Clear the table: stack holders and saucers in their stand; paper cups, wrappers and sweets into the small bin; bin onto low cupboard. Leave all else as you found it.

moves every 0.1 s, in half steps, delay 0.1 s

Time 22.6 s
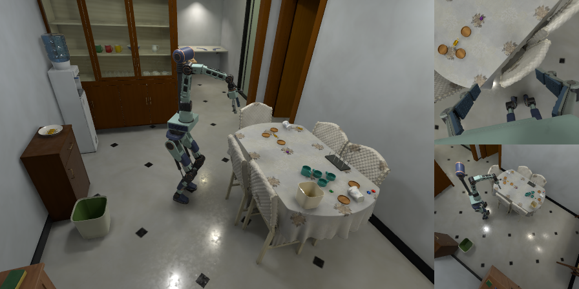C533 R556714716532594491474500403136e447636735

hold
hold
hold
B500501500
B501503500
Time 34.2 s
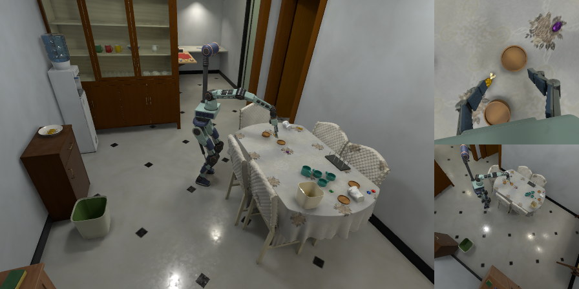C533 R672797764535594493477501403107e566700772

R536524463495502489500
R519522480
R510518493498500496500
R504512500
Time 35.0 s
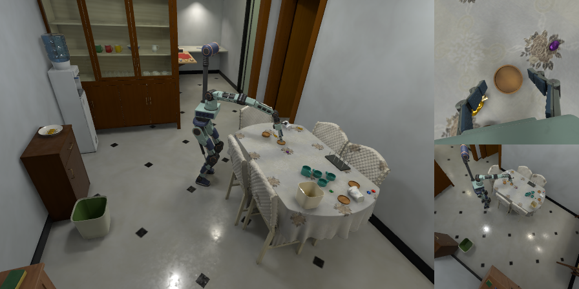C533 R682802755541591490477500403107e571711773

hold
R500516500
R501532502
R503542501e503530501
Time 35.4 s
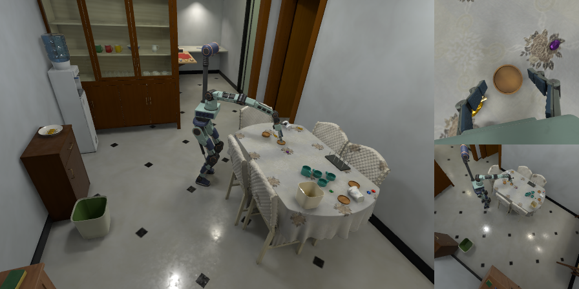C533 R682806755541591490477500403107e571714774

R503534501500500500475e504530500
R501522502
R500508500
R500502500
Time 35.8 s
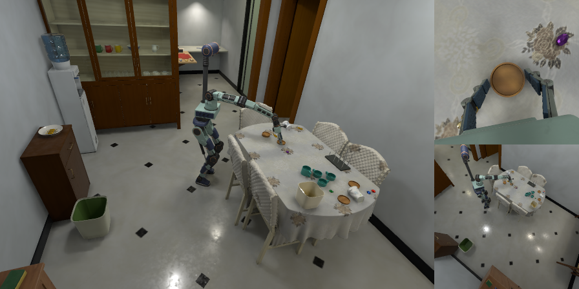C533 R682811755541591490477500403088e572718774

hold
hold
R495478504500500500494
R488454512
R471438529
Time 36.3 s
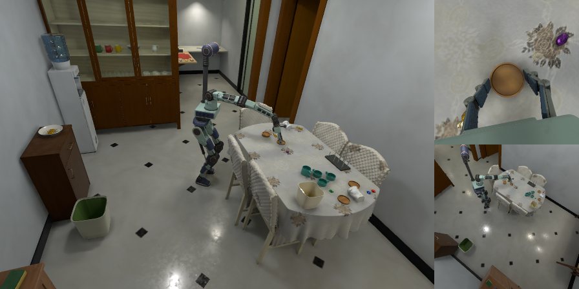C533 R682810756541591490477500403087e571716773

R454442548
R437452564
R425462572e461400507
R422468578e462406518
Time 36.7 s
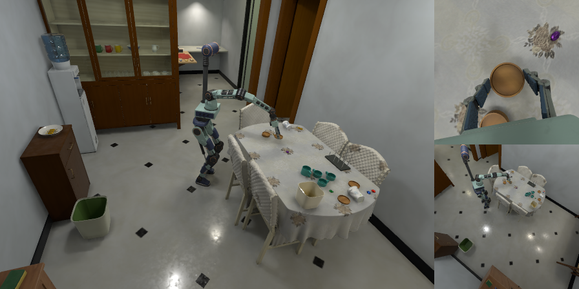C533 R672798765542590490477500403087e565695772

R423470577
R427478571
R436488563
R452502549
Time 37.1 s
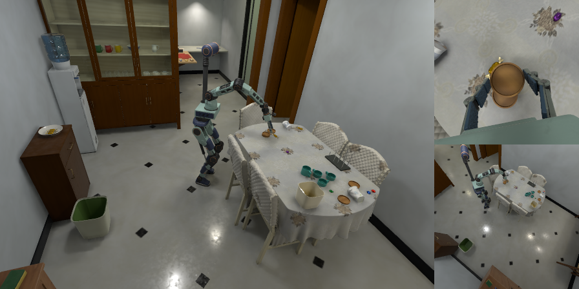C533 R655791781542590490477500403087e557675779

R471512533
R486516517
R494516507
hold
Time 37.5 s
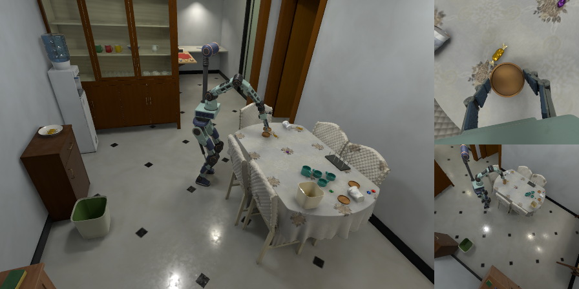C533 R648793788541591490476500403087e556669785

R500504500
hold
hold
hold
R501520502
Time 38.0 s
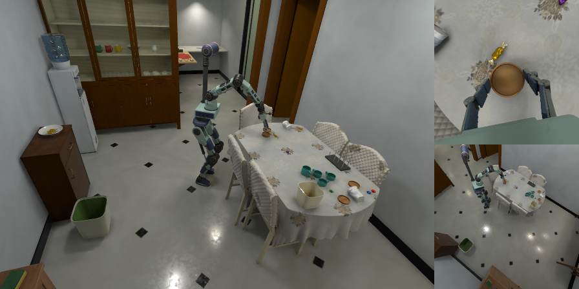C533 R647794788541591490477500403087e557670785

R501538502e518520501
R500544500
R500538500
R501528502
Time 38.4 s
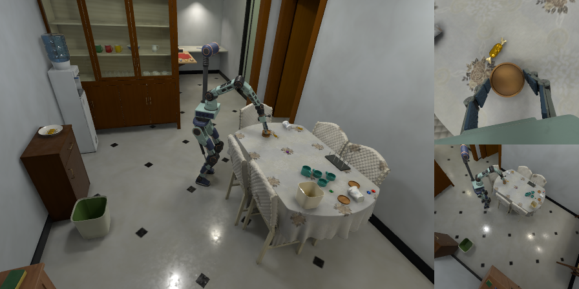C533 R647802789541591490477500403087e560673785

R501518502
R500510500
R499506498
R500504500
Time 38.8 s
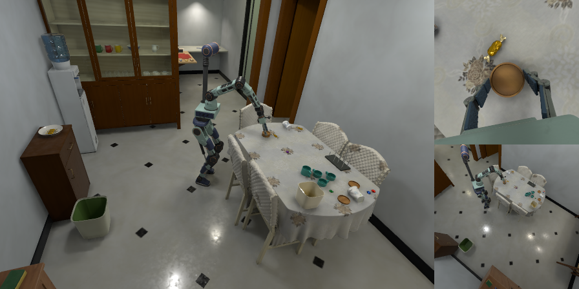C533 R648806789541591490477500403087e563675787

hold
hold
R500502500502498499510
hold
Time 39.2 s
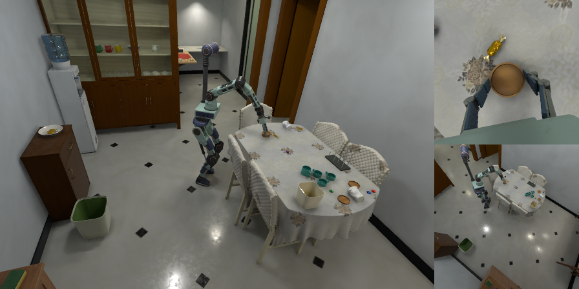C533 R648806789541591490477500403087e563675787

R502502499500500500500
hold
hold
hold
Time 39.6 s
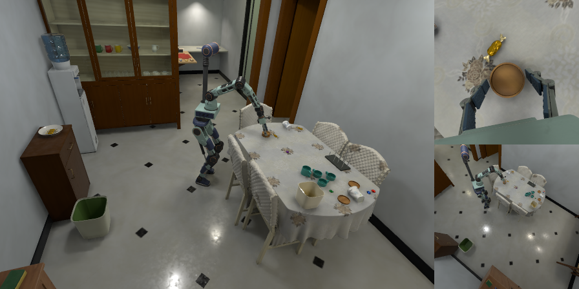C533 R648806789541591490477500403097e563676787

R500472500501500502500
R500444500501500506508
R500434496503500516500
R501448497508500527511
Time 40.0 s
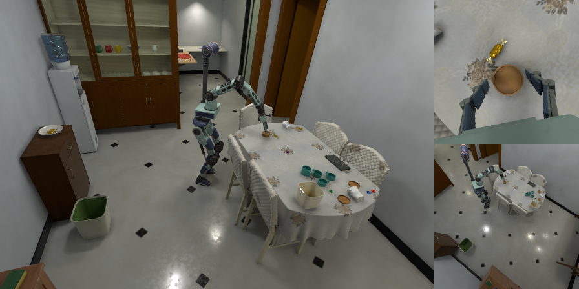C533 R648798788538592490477499403101e560673784

R502482499509500529500
R501512502506500522500
R501522502503500512500
R501516502
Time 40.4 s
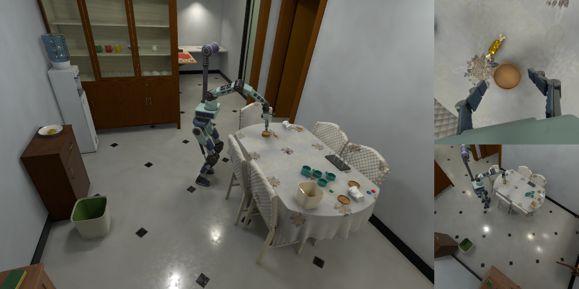C533 R648796788521598495477500403108e560680778

R500510500
R500504500
hold
R499500498
hold
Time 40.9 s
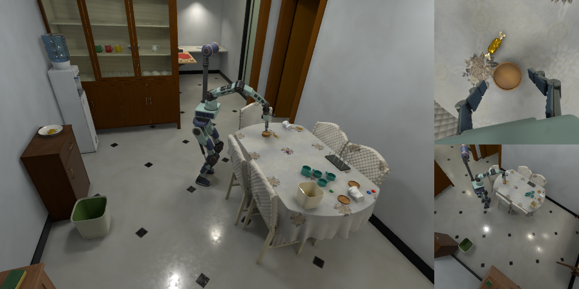C533 R648797789520598495477500403108e561682777

hold
R500516500
R500532500e510522493
R501548502
R501552502
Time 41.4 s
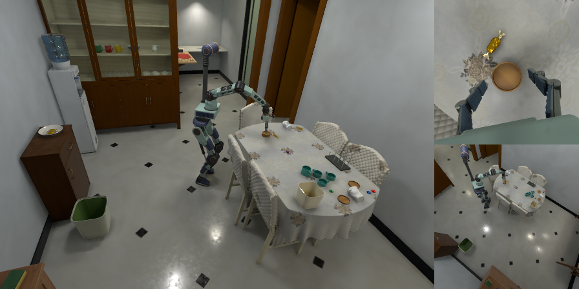C533 R648801788520598495477500403108e562684777

R501546502
R501534502500500500473
R498520501
R498510501
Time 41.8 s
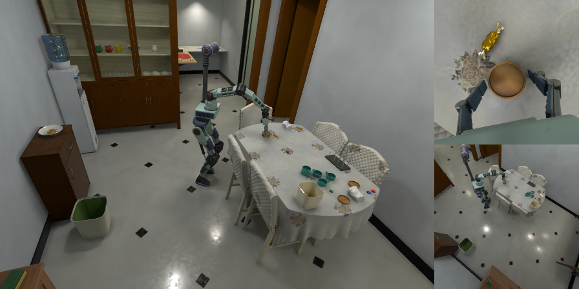C533 R648810789520598495477500403108e566689777

R500502500
hold
hold
hold
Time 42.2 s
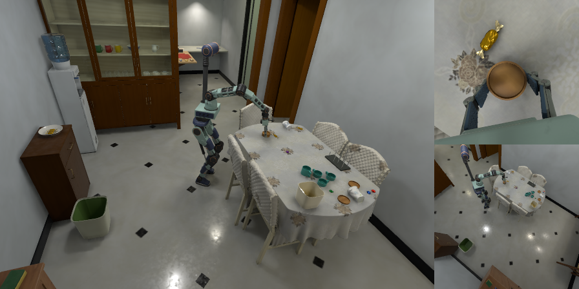C533 R648811789520598495477500403088e566690777

R500500500500500500490
hold
hold
R498474501
R492446502
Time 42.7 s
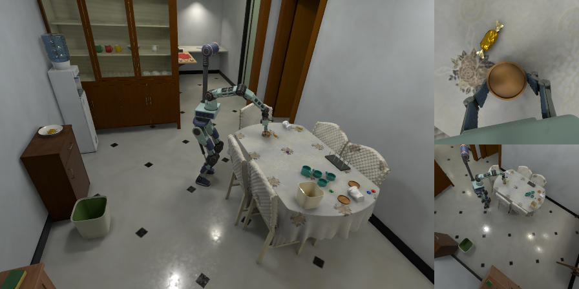C533 R648811789520598495477500403087e566690777

R478422504
R464416508e455438494
R455414512
R444418513501498502500
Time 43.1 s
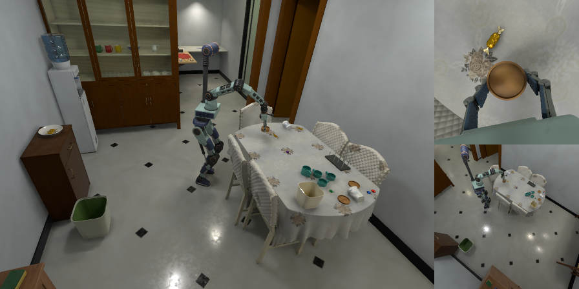C533 R642794790521598495477500403087e559678777

R439422515
R437422516
R437422516
R436422514e425442515
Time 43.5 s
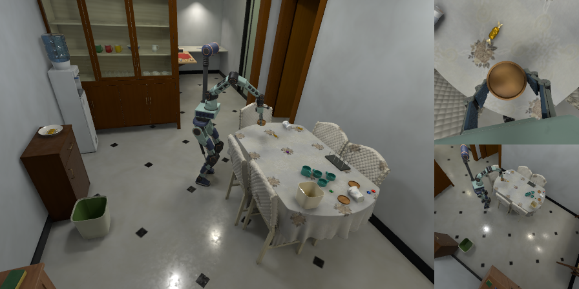C533 R629777793521598495478500403087e545662779

R436422514
R436422514
R437422516501498502500
R437422516
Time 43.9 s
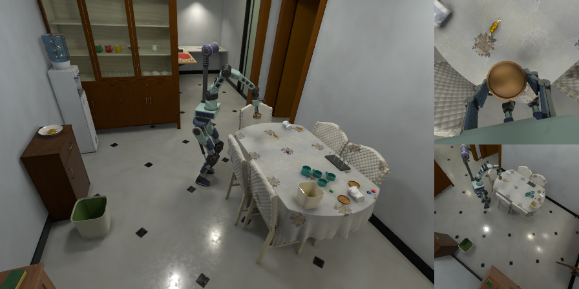C533 R615760796521598495478500403087e528649784

R442430514
R454444510e438470542
R468460508
R480474505
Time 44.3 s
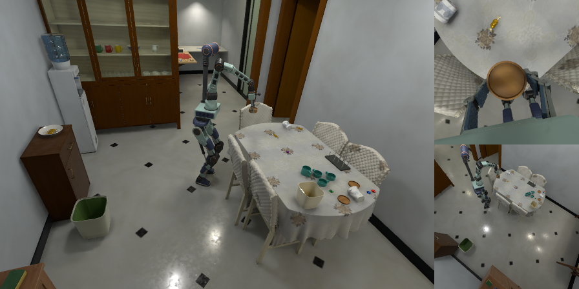C533 R603746799521598495478500402087e510639797

R490486502
hold
R498498501
hold
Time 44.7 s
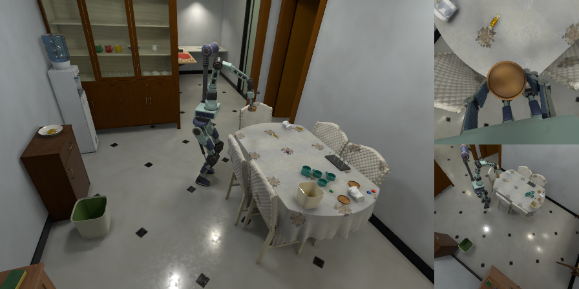C533 R601744799520598496478500402087e508638799

hold
hold
B499498497
B495494489
B489488477
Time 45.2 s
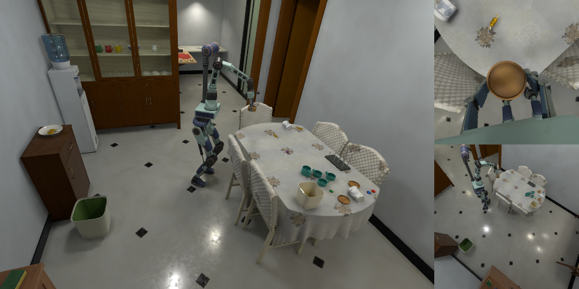C533 R601744798520598495478500403087e508638799

R499498498 B483482465
B479477456
B475473447
B472470441
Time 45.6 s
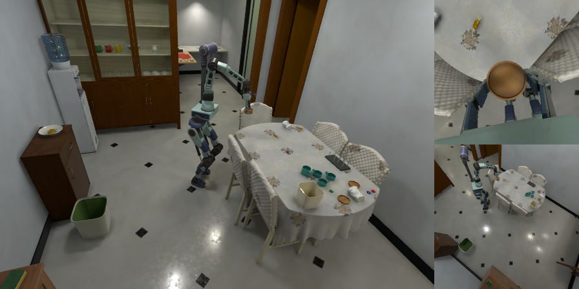C533 R588744779519598493467500406087e497638791

B469468436
B468467434
B469468436
B470469438
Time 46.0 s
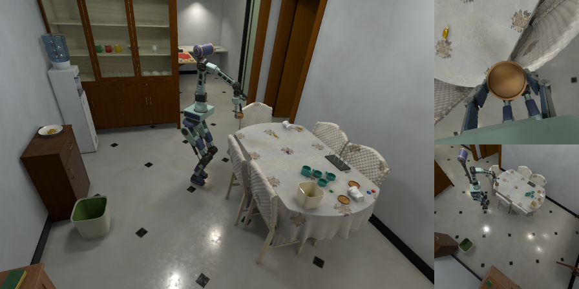C533 R561744751518598490449500414087e475638780

B473471444
B477475451
B481480460
B487486471
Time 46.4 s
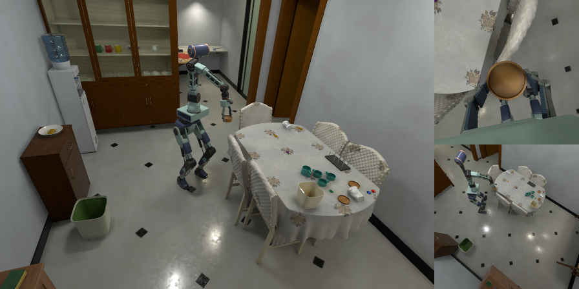C533 R533744731516598487436500423087e452638774

B493491483
B498496493
B505496492
B513491482
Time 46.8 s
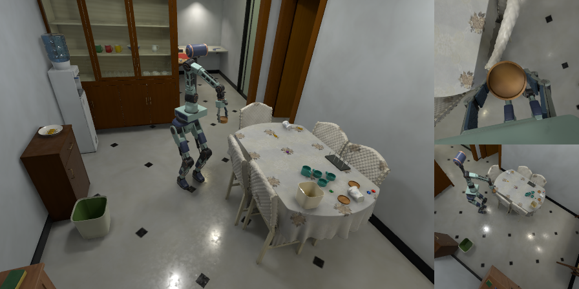C533 R526744726515598486432500426087e445638773

B521483469
B528477457
B534472448
B539467440
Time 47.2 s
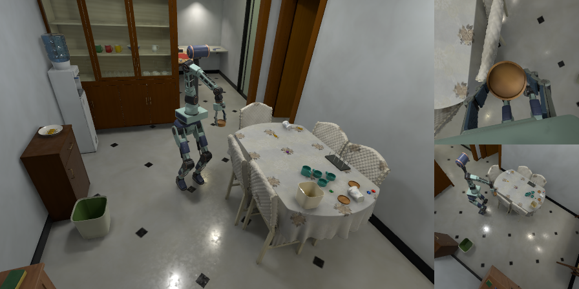C533 R519744706514598484425500434087e444638763

B542464435
B544462432
B545462431
B544463432
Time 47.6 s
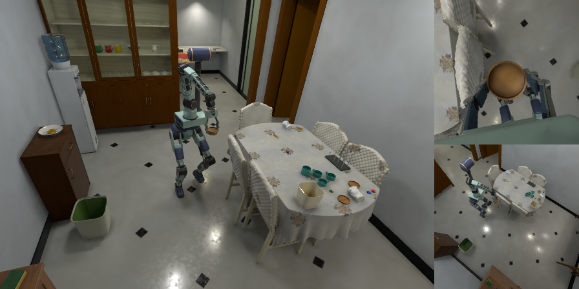C533 R500744668510598482413500450087e438638740

B542464434
B538468441
B533472448
B528477457
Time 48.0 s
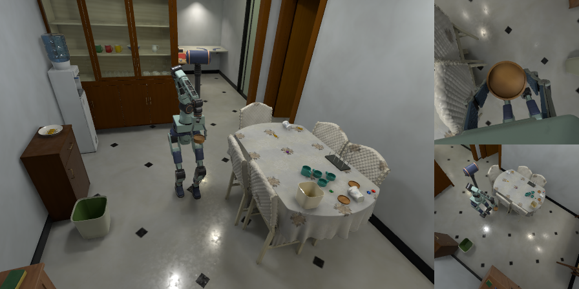C533 R472744633507598481405500469087e424638714

B521483467
B514489479
B506495491
B503499499
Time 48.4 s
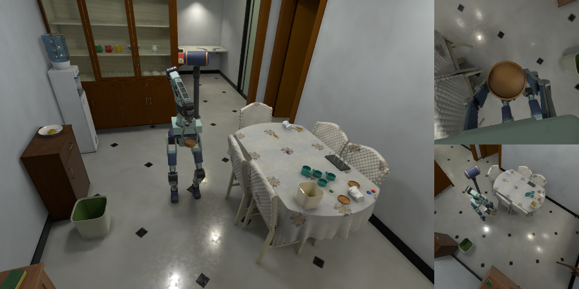C533 R461744623505598480403500476087e419639707

B505500502
B510499503
B515498504
B520497505
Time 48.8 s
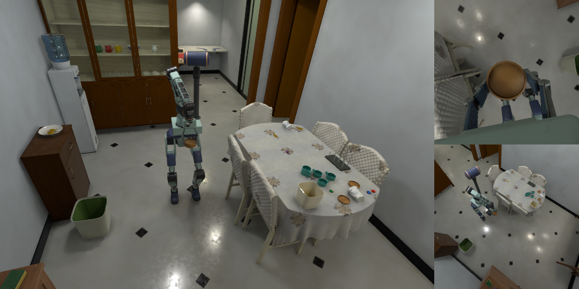C533 R462744621505598480403500475087e420638705

B524496506
B528495507
B532495508
B536494509
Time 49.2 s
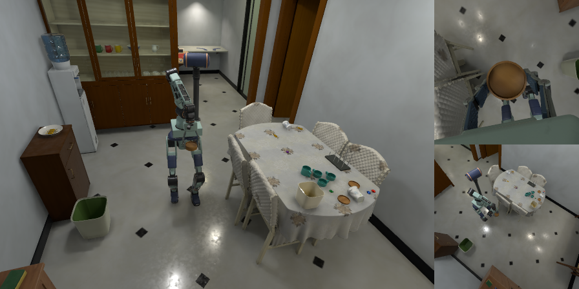C533 R465744610505598480404500473087e421638694

B539494510
B544493511
B547493512
B550493513
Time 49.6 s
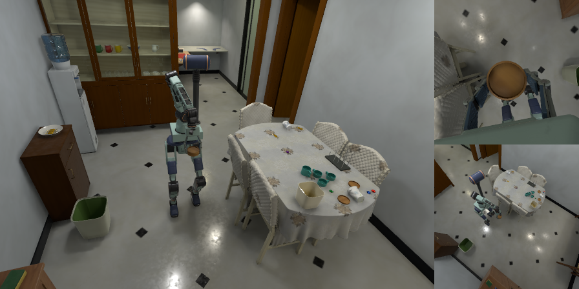C533 R471744593506598480404500470087e424638677

B553492514
B556492514
B559492515
B563491516
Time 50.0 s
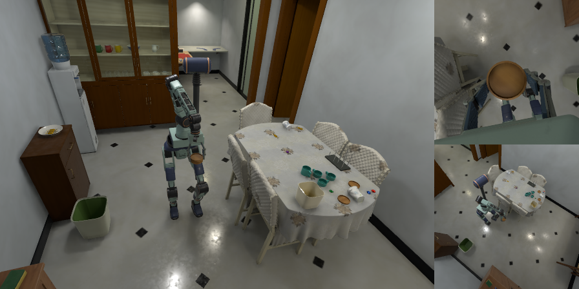C533 R480744571507598480406500466087e429638653

B563490517
B566490517
B568490518
B571490518
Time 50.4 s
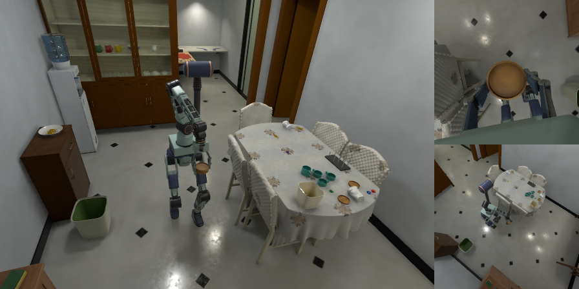C533 R491744545508598481408500462087e436638625

B571490519
B573490519
B574490519
B575489519
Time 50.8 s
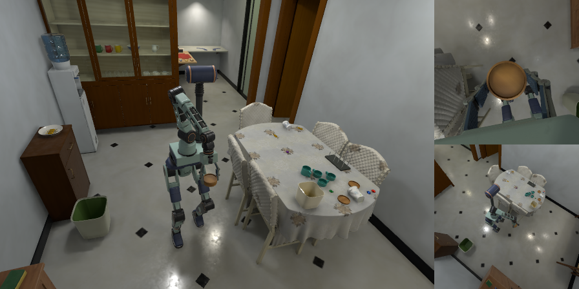C533 R506744517509598481410500456087e446638594

B574489519
B574489519
B574490519
B573490519
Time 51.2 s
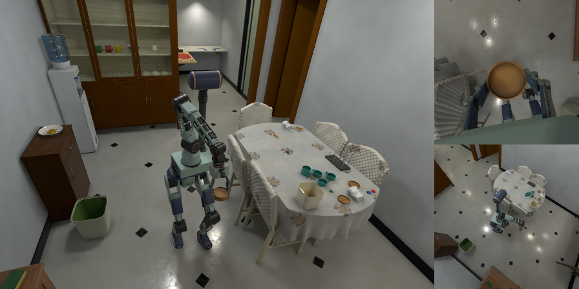C533 R522744488510598482413500451087e458638562

B572490519
B573489519
B572489519
B569490518
